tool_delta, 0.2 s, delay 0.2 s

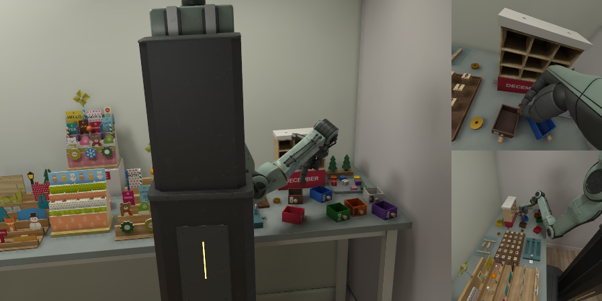R 272 679 1605, -29 96 5, 26 3 96, 0, tips 19 47 149, 23 67 150, 8 53 78, -13 51 69. Base. Camera 781, -2 33 94, 100 5 0

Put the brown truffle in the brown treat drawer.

R520483525502502499500t501505499i500495499m500500500r500500500 B500500500
